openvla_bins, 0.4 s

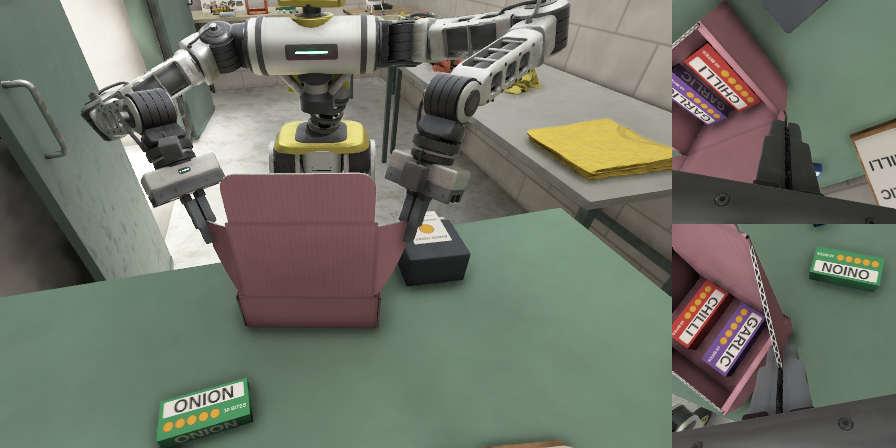R -203 17 570, 39 91 16, -73 41 -55, 2. L 113 14 561, -23 91 35, 70 41 -59, 2. Base. Camera 537, -2 -78 -62

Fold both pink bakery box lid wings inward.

146 121 141 122 193 173 0 109 121 142 118 63 84 0 128 128 128
